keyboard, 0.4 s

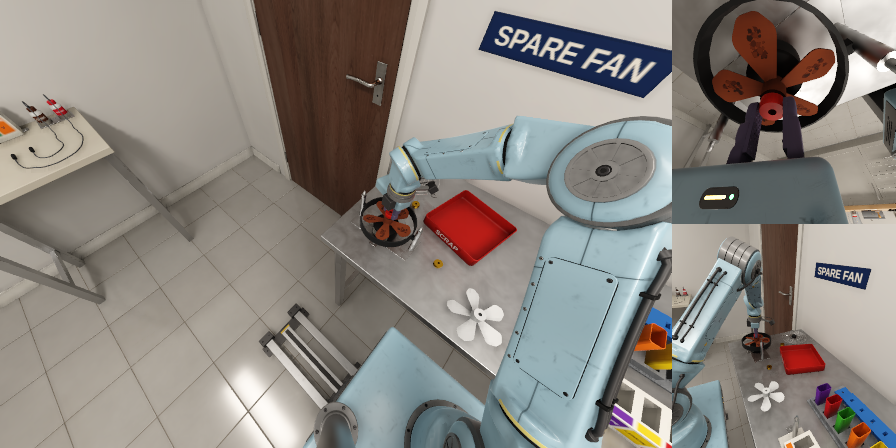R 164 551 405, 0 100 -1, 47 -1 -88, 25. Camera 660, 0 83 56, 100 0 0

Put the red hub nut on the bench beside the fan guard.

> d5 w8 q46 x25
